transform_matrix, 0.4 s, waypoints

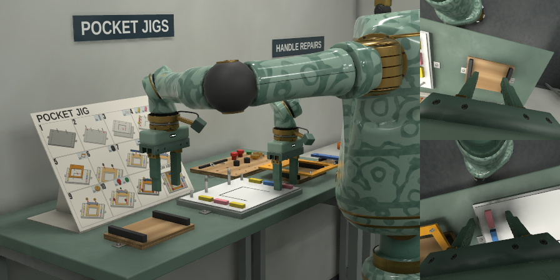R 309 -150 32, 0 0 -100, 35 94 0, 67. L 487 264 126, 0 0 -100, 35 94 0, 50. Base. Camera -39 1518 479, 31 -93 -19, -95 -32 -2
right matrix: -0.937 0.350 -0.004 0.309 0.350 0.937 0.000 -0.150 0.003 -0.002 -1.000 0.032; gripper: 0.067
left matrix: -0.936 0.353 -0.002 0.487 0.353 0.936 -0.002 0.264 0.001 -0.003 -1.000 0.126; gripper: 0.050
base: 0.000 0.000 0.000

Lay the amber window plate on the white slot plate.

right matrix: -1.000 0.031 0.001 0.319 0.031 0.999 -0.007 -0.185 -0.001 -0.007 -1.000 0.063
left matrix: -0.936 0.353 -0.002 0.487 0.353 0.936 -0.002 0.263 0.001 -0.002 -1.000 0.126
